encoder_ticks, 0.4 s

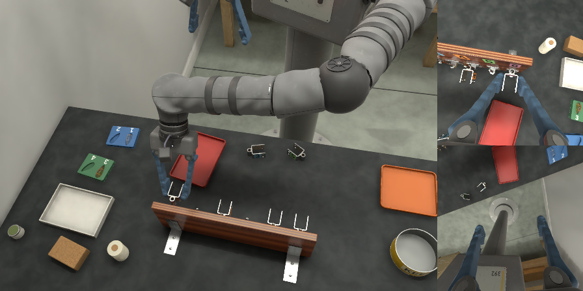R joints 112 34 -77 125 -103 123 -139, 327 -94 1162, 0 0 -100, 21 -98 0, 124. L joints 96 4 -105 77 -140 97 -111, 658 -9 958, 46 19 -87, 38 -93 -1, 29. Camera 857 361 1762, -38 -38 -85, -58 81 -10
3320,2435,1176,3475,879,3451,467,124,3136,2099,854,2920,451,3147,785,29

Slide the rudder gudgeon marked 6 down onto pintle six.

3320,2436,1177,3476,879,3450,467,124,3131,2092,857,2909,451,3141,785,0
